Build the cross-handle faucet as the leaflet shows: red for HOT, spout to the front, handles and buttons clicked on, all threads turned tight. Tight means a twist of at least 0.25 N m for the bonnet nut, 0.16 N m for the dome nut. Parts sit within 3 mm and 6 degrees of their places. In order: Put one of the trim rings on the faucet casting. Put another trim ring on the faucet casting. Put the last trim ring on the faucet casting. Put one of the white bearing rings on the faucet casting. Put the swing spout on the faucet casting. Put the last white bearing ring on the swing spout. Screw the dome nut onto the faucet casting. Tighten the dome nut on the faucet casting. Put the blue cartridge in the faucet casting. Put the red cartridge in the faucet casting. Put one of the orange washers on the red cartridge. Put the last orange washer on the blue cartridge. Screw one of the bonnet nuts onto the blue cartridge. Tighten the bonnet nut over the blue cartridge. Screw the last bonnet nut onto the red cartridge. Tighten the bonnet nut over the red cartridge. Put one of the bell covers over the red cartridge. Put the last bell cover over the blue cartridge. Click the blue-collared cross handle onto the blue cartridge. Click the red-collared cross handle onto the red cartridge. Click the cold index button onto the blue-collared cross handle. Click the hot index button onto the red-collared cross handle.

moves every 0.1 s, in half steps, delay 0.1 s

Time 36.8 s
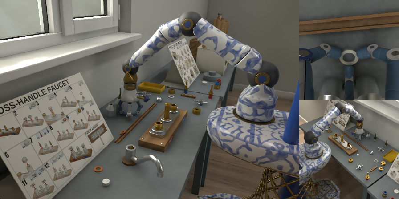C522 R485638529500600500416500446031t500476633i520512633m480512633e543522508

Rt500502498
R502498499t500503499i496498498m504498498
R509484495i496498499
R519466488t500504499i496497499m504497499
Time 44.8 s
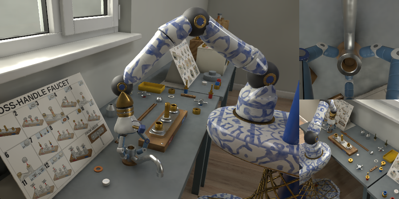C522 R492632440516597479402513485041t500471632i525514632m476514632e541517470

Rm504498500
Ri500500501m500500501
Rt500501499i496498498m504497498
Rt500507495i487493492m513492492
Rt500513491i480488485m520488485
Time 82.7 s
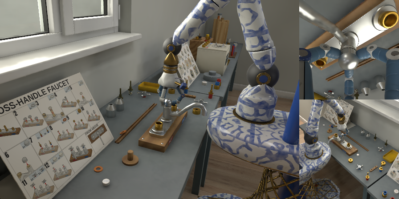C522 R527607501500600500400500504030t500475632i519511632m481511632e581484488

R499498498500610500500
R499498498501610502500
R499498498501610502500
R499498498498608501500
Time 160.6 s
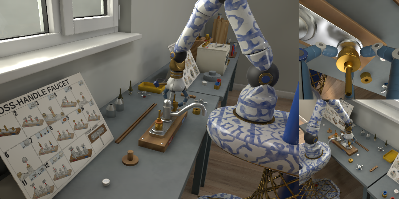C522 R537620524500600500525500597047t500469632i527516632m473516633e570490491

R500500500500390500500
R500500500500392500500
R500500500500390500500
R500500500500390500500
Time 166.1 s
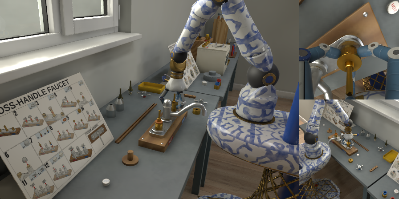C522 R538620524500600500600500503034t500475632i524510632m481515632e564493482

R498498501500522500500
R498498501500516500500i478494487
R498498501500514500500
R498498501500514500500i477495487m513482488
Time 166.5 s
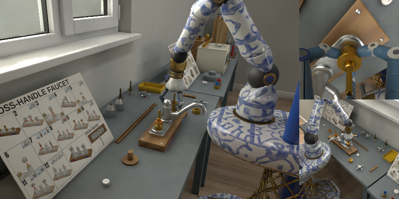C522 R537620524500600500599500485034t500475632i524510632m482515632e564493481

R498498501500514500500
R500500500500498500500
Ri477496486m512481488
hold
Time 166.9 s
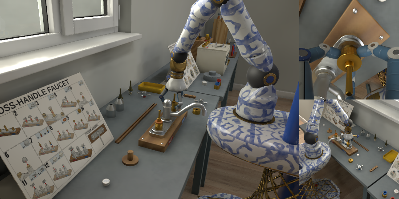C522 R537620524499600500598501480034t500475632i523510632m481515632e563493480

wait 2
Rt500511494i480496489m512483490
Rt500505498i491498497m506493497
R499500498500498500500t500499500i500500501m500500501
R500496500i501501500m499500500
R501480502t500498499m498500499
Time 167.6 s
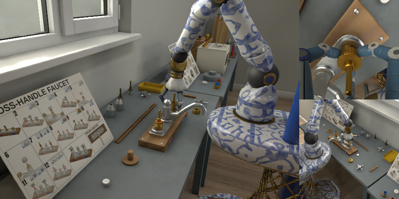C522 R537620524499600500598501482037t500474632i525511633m480516633e564493481

R504460509t500498500i501501499m498500499
R520448529500492500500t500496500i503502499m496502499
R534450551501476497500t500496501i504504500m494502500
R542468555501452497500m495501501
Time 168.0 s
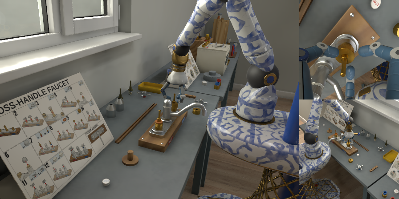C522 R539613527499600500599501484041t500471632i526512632m477516632e569490480

R541488546502432499500i501503501
R538502537502424499500m499499500
R534506532501424497500m499499500
R530508527501422497500
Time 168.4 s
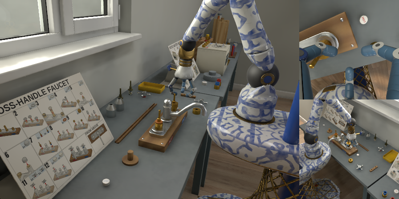C522 R548609537500600500594500535048t500468633i528516633m473517633e575487487

R529510525500422500500
R529512521500422500500
R531512518502422499500
R531516518502422499500
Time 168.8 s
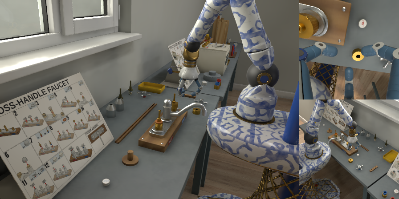C522 R555612542500600500560500580049t500468633i528516633m472516633e578487494

R531518518500422500500
R532524518500422500500
R535528514501424497500
R540536510502430499500
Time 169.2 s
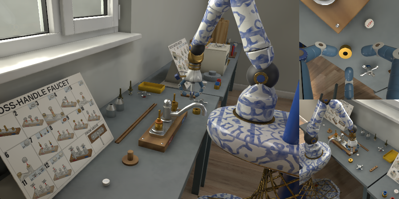C522 R561616546500600500506500600049t500468633i528516633m472516633e580487501

R541542508500440500500
R537538503500462500500
R527530498
R514516497
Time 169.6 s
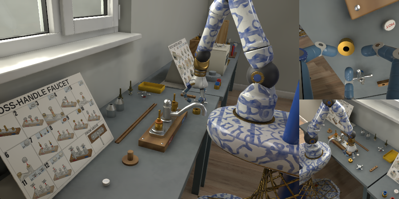C522 R569624547500600500471500596049t500468633i528516633m472516633e582489509

R504506499500500500500
hold
hold
R500514500
R502530499
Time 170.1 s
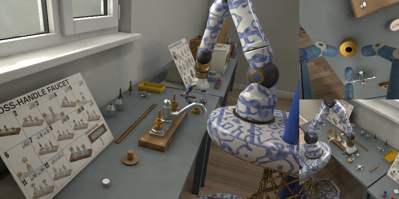C522 R570626546500600500470500595049t500468633i528516633m472516633e582490511

R502540499
R502542499
R502536499
R500524500
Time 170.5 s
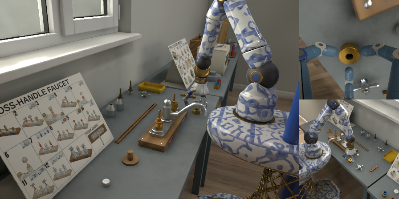C522 R571632546500600500470500596049t500468633i528516633m472516633e579495517

R500512500
hold
hold
hold
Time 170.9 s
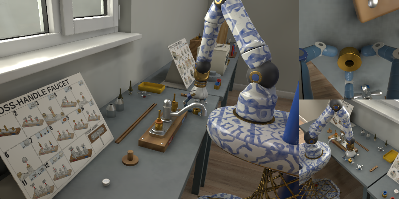C522 R571637546500600500470500596049t500468633i528516633m472516633e578497520

Rt500504500i496498499m504498500
hold
Rm504498500
Rt500503500i496497500m505497500
Rt500507500i496498500
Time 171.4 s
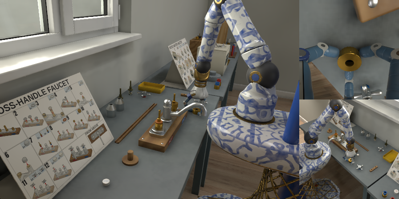C522 R571637546500600500470500596041t500472633i525515632m475514633e578497520

Rt500506500i500500501m501500500
Rt500503498i495497497m505497497
R500500500t500506495i490493493m511493493
Rt500509494i485491490m515491490
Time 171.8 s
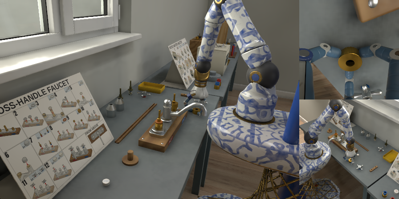C522 R571637546500600500470500596038t500475634i524514633m477514633e578497520

Ri486492492m514492492
R499488498m513493493
R499468496
R491446486502492499500
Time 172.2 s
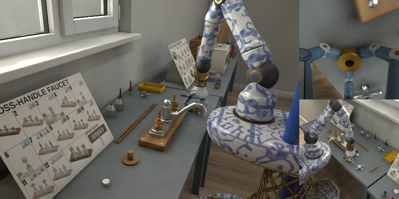C522 R571636546500600500470500596035t500475632i523513631m479513632e579496520

R479426474502480499500
R470420460500462500500
R464424450499444498500
R462434446499430498500
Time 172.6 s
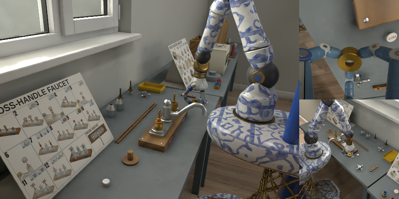C522 R567622541500600501457499590035t500475632i523513631m479513632e583487505

R463446448499424498500
R465458453497422499500
R466464455497422499500
R467468457499424498500i486494493m512492493
